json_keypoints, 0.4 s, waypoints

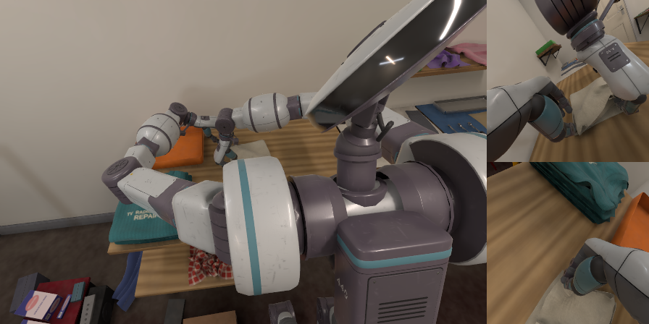R 651 217 812, 7 -50 -86, -9 86 -51, 0, tips 17 51 153, 29 57 153, 4 64 155. L 796 265 868, 4 -34 -94, -10 93 -35, 24, tips 22 -36 153, 30 -80 155, 6 -80 154. Base. Camera -178 213 1660, 71 -3 -71, -11 -99 -6
{"right": {"points": [642.9, 276.8, 915.9, 652.0, 208.1, 817.5, 650.2, 225.3, 807.4], "thumb": [16.8, 51.4, 152.7], "index": [29.5, 56.7, 152.9], "middle": [4.4, 64.0, 154.7]}, "left": {"points": [791.4, 306.1, 981.0, 793.7, 285.6, 860.8, 798.0, 244.3, 876.0], "thumb": [21.5, -35.8, 153.1], "index": [29.8, -80.3, 154.7], "middle": [5.7, -80.5, 154.3]}, "base": [0.0, 0.0, 0.000]}

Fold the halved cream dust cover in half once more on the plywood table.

{"right": {"points": [642.7, 278.4, 918.0, 652.9, 198.4, 826.2, 648.8, 238.0, 802.8], "thumb": [22.1, 33.3, 153.5], "index": [30.5, 79.8, 154.3], "middle": [6.5, 83.1, 154.7]}, "left": {"points": [791.4, 306.1, 981.0, 793.7, 285.5, 860.8, 798.0, 244.3, 876.0], "thumb": [21.4, -35.0, 153.4], "index": [29.9, -81.0, 154.8], "middle": [5.8, -80.9, 154.9]}, "base": [0.1, 0.0, 0.000]}
